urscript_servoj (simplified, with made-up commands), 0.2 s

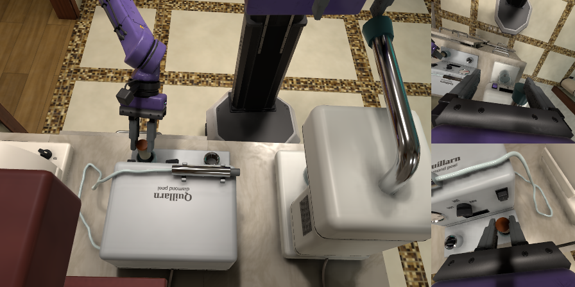R joints 143 106 34 123 33 69 20, 507 -448 109, 66 -11 -74, -17 -99 0, 28. L joints 152 -4 59 65 19 -119 94, 420 -60 420, 0 0 -100, 0 100 0, 94. Torso joints 782. Camera 856 -333 784, -46 8 -89, 6 100 5
right: servoj([2.4991, 1.8573, 0.5885, 2.1471, 0.5700, 1.2067, 0.3548])
right: rq_move(180)
left: servoj([2.6596, -0.0745, 1.0252, 1.1289, 0.3276, -2.0710, 1.6409])
left: rq_move(0)
set_torso([0.782])

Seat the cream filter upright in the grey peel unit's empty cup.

right: servoj([2.4955, 1.8719, 0.5435, 2.1386, 0.5547, 1.1495, 0.3889])
right: rq_move(194)
